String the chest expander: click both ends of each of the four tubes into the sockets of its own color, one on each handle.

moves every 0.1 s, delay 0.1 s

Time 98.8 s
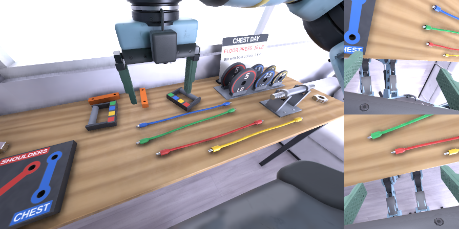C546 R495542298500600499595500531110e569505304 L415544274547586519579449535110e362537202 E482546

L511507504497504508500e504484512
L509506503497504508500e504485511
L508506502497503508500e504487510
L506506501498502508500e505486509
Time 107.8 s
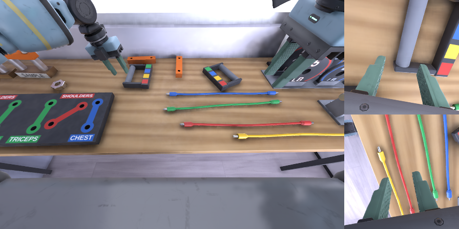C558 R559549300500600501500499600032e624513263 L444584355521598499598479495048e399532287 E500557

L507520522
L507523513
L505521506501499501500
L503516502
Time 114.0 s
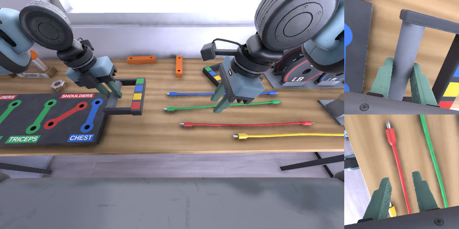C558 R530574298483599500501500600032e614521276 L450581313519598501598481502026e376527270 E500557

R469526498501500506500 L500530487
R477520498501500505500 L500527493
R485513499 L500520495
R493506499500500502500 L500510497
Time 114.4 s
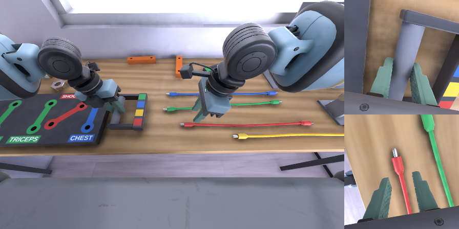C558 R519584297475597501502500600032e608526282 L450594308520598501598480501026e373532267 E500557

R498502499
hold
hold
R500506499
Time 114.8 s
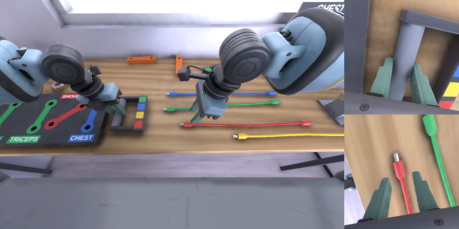C558 R517585297474597500502500600032e607528283 L450596307520598501598480501026e373534267 E500557

R499513497500499500500
R497518496
R495520497500499500500
R495519499
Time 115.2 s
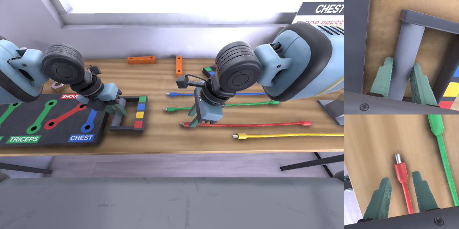C558 R516591295474597500500500600032e606530283 L449595307520598501598480501026e373534267 E500557

R496514500e496504503
R497507500
R499502500
hold
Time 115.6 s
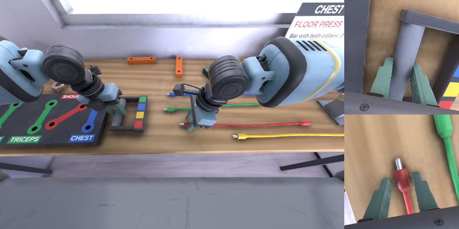C558 R515597295474597500500500600032e604533285 L450596308520598501598480501026e373534267 E500557

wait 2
R500501500
R500504500
R500505500
R500505500
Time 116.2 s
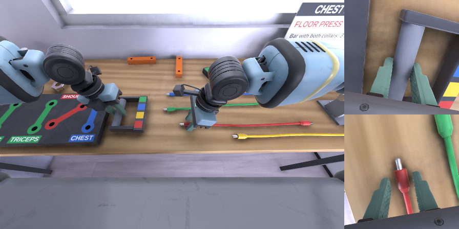C558 R515597295474597500500500600032e604534285 L450596308520598501598480501026e373534267 E500557

R500505500
R500504500
R500504500
R500500500
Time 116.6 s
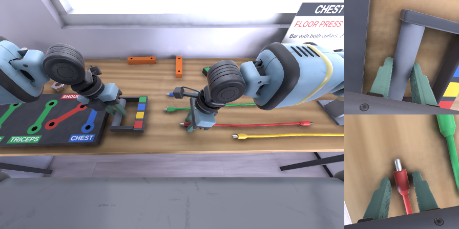C558 R515599295474597500500500600032e604535285 L450596308520598501598480501026e373534267 E500557

hold
hold
hold
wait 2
R500500499500500500468
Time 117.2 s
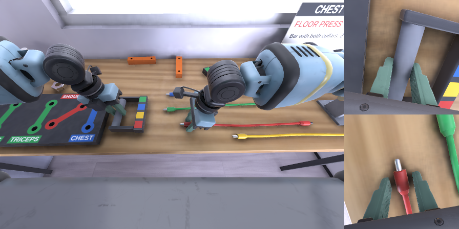C558 R515599295474597500500500600032e604535285 L450596308520598501598480501026e373534267 E500557

hold
hold
hold
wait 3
R500490500
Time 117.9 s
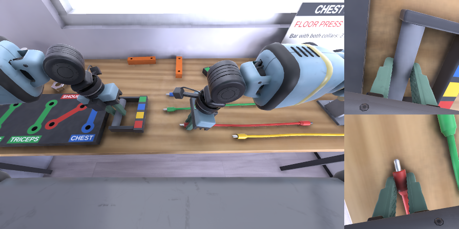C558 R515599295474597500500500600016e604535285 L450596308520598501598480501026e373534267 E500557

R498479500
R488474499
R475475498
R461484497e463487516
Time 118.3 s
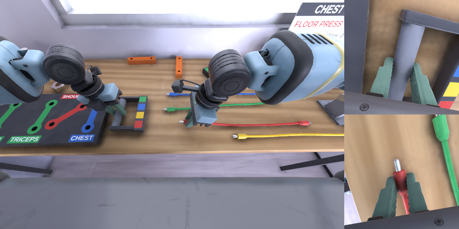C558 R513592295474597500500500600016e603531286 L449596308520598501598480501026e373534267 E500557

R452495497e453491518
R452505497
R458510497
R472515498500499501500
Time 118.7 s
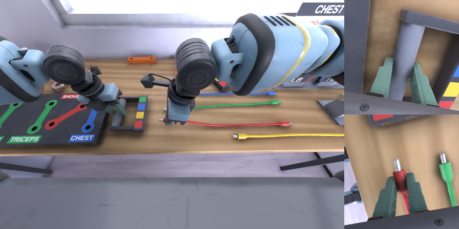C558 R494589294475597500500500600016e585528293 L450596308520598501598480501026e373534267 E500557

R485516499
R495511500
hold
hold
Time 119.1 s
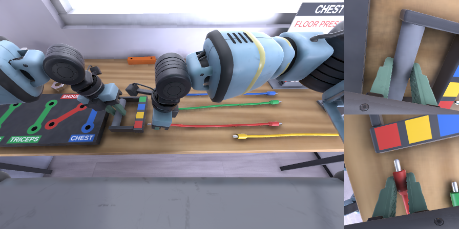C558 R486594293474597499499500600016e576532295 L450596308520598501598480501026e373534267 E500557

hold
R497502497500501500500
R494504495
R493504496
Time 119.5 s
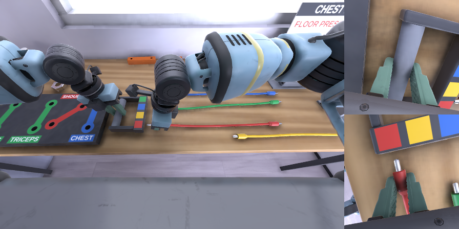C558 R485595293474597500500500600016e576532295 L449596308520598501598480501026e373534267 E500557

R494501499
R494500500
R494500500
R493500500
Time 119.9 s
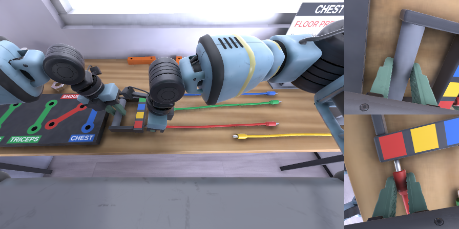C558 R482596292474597500500500600016e573533296 L449596308520598501598480501026e373534267 E500557

R493499500500500501500e494496500 L501499500
Re496498500 L501499500500499499500
hold
hold
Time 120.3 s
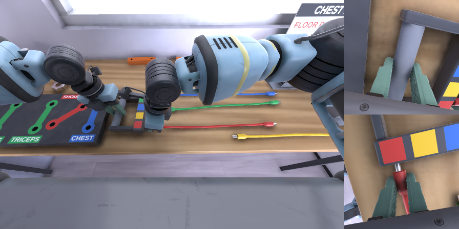C558 R481596292474597500500500600016e571532296 L449596308520598501598480500026e373534267 E500557

hold
R494498501501500502500 L505499499499498498500
R490498501501500503500 L508499498499497497500
R488497502501501504500 L509499497499497496500
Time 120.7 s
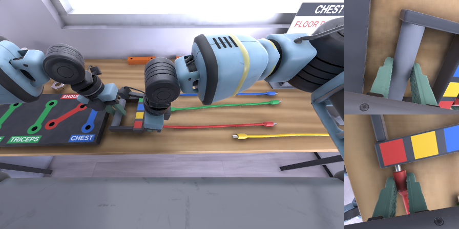C558 R480596292474597500500500600016e571532296 L449596307520598500598480501026e373534267 E500557

R486496502 L511498496498497496500
R486496502502500505500 L513498495498496496500
R486496503 L514499495498496495500
L513499496
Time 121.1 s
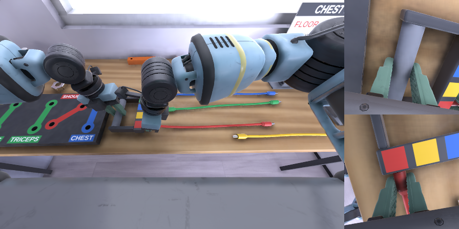C558 R479595292474597500500500600016e569532296 L450596307520598500598480502026e373534267 E500557

L513499496499497495500
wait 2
R491498502501501504500 L509499498500499497500
R494500501500501503500 L505500499501500498500
R498501501500500502500 L501500500501500499500
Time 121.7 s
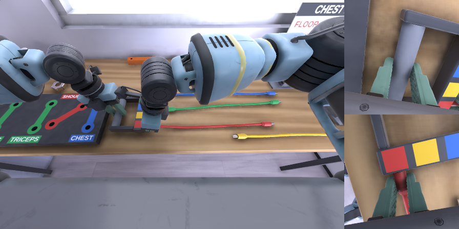C558 R479595292474597501501499600016e569532296 L450596307520598500598480502026e373534267 E500557

R501502500499500500500 L498501501502501500500
R503502499 L497500502502502500500
R504502499499500499500 L496500502501502501500
hold
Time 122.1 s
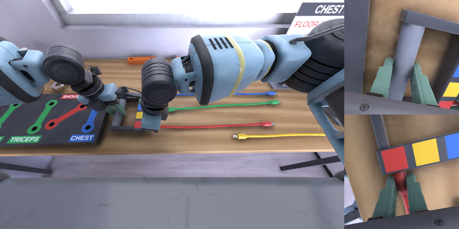C558 R479596292473596500501500600016e569533296 L450596308520598501598480500026e373534267 E500557

hold
hold
R502500499500499499516 L498499500500500500500
R501500499 L499499500
R500499500500500500500 L501499499500500499500
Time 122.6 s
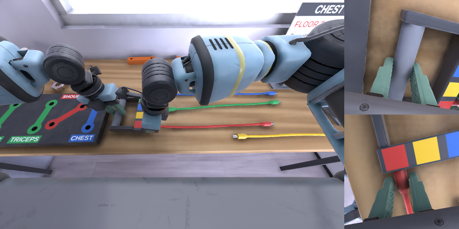C558 R479596292474596500500500600030e569533296 L449596308520598501598480500026e373534267 E500557

R500498500
R502491500e503492499
R506482500e507487498
R515474499e516484497
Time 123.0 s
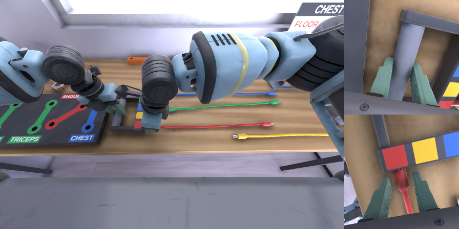C558 R480593292474596500500500600032e570532296 L449596308520598501598480500026e373534267 E500557

R526472498e527485494
R537477497e538488491
R546484496e545494488
R550492495e550498484
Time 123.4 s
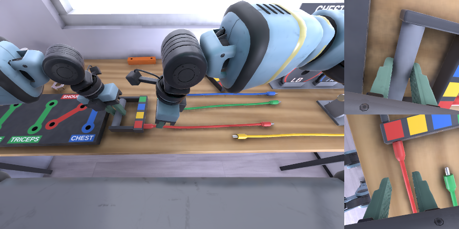C558 R492583291473596500500500600032e581525293 L449596308520598501598480501026e373534267 E500557

R550495495e551499480
R551498494e549504477 Le500500500
R551498495500499499500e547505474
R551500495e546506470
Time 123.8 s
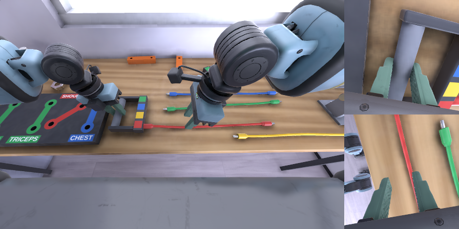C558 R515580289473596501500500600032e603525284 L449596307520598501598480500026e373534267 E500557

R551501495e546507465
R551501495499499499500e543508462
R551500495e539508459
R551502495e537509455
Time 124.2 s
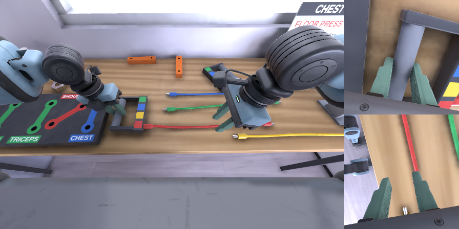C558 R537581287474596500499500600032e623528269 L449596307520598501598480500026e373534267 E500557

R550505494
R548508495
R543511496500499499500
R533511497
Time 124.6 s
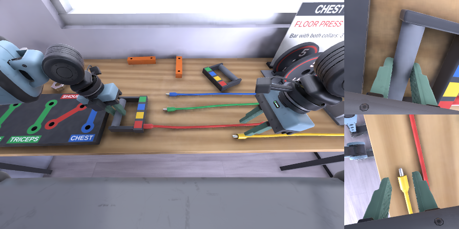C558 R558583284474596500498500600032e638534249 L449596308520598501598480500026e373534267 E500557

R522509497
R511505499
hold
hold
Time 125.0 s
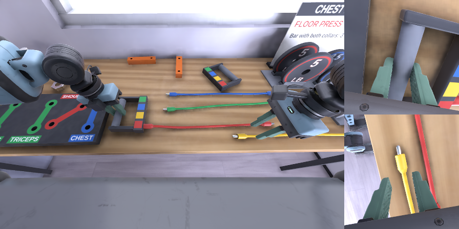C558 R566586283474597500498500600032e642537239 L449596307520598501598480501026e373534267 E500557

hold
hold
R495506500500501500500
R490514500
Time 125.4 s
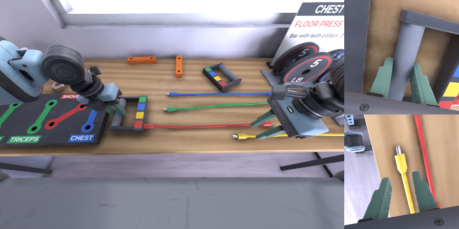C558 R565586284474597500498500600032e642537239 L449596308520598501598480501026e373534267 E500557

R488521500
R490524500
R493522499
R495518499e497502506
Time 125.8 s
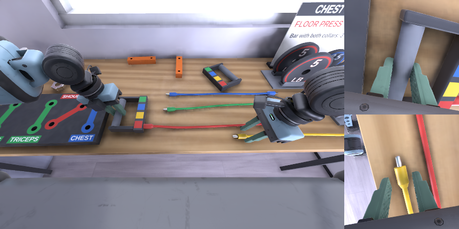C558 R561596284474597500499500600032e640539243 L449596307520598501598480500026e373534267 E500557

R497510500
hold
hold
hold
R500501500500500500468
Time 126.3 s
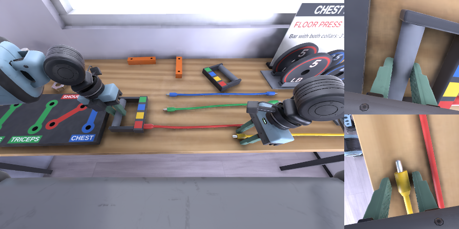C558 R560599284474597499499500600032e640540245 L449596308520598501598480500026e373534267 E500557

R500500499
hold
hold
hold
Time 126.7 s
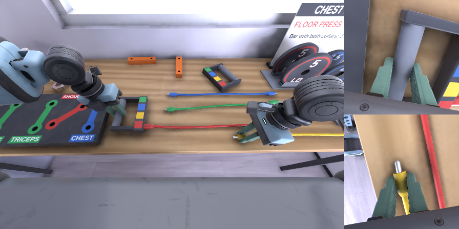C558 R560599283474597499499500600016e640540245 L449596308520598501598480500026e373534267 E500557

hold
hold
R499490500
R497480500
R489472500
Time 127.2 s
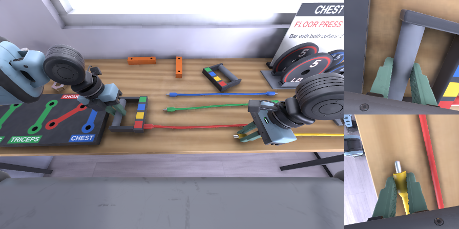C558 R560596283474597500499500600016e640539245 L449596308520598501598480500026e373534267 E500557

R478469500
R465478501500500500500e482485535
R454491501e473486544
R448498500e466490549
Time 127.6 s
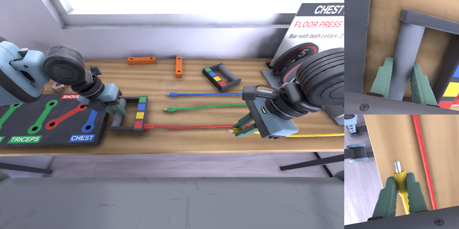C558 R548586283475597500499500600016e635534254 L449596308520598501598480501026e373534267 E500557

R447499500500501501500e461492547
R449500502e459491542
R449500505
R451500512
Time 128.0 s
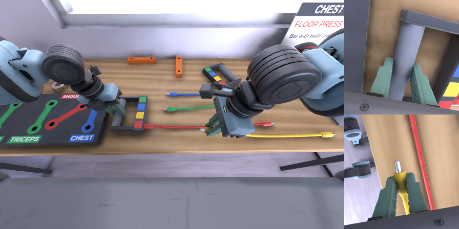C558 R526586284475597500500500600016e618530274 L449596308520598501598480500026e373534267 E500557

R454500519
R457500526
R460501529e460498519
R461504528
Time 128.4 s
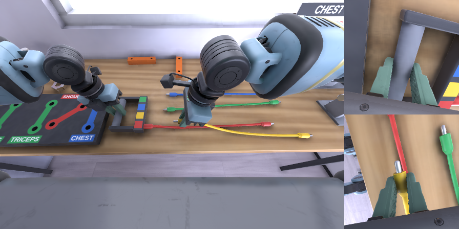C558 R506586293475597499500501600016e599529288 L449596308520598501598480501026e373534267 E500557

R462509523501500500500
R466517514
R471523506
R477519501
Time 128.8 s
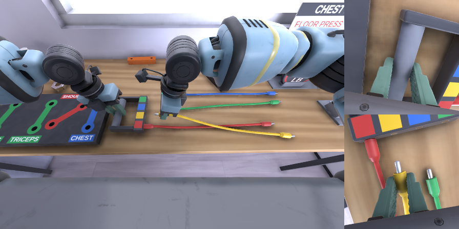C558 R490591301475597499500501600016e582531294 L449596308520598501598480501026e373534267 E500557

R482511500
R491504500
hold
R500500500
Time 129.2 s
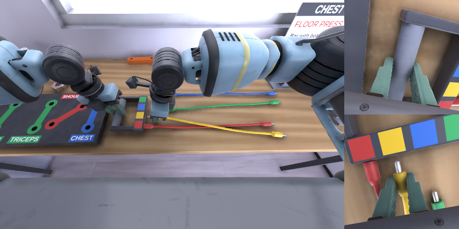C558 R484596302475597500500500600016e574535296 L449596308520598501598480500026e373534267 E500557

R500500500
hold
R498500500500500501500
R496501500
R494501500
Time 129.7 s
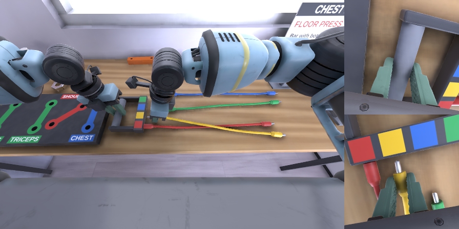C558 R483596302474597500500500600016e574535296 L449596308520598501598480500026e373534267 E500557

R493500500
R493499499e494495500
R494499499e495495500 L501499500
Re498498500
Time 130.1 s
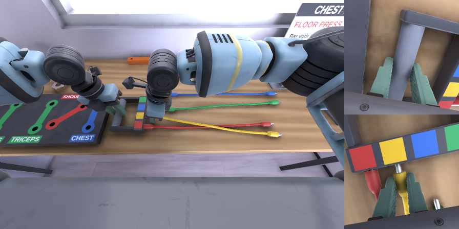C558 R481597302474597500500500600016e571536296 L449597308520598501598480500026e373534267 E500557

R497500499500500501500
hold
hold
R494499499500500502500 L505499499499499498500
R490498499500500503500 L507499499499499497500
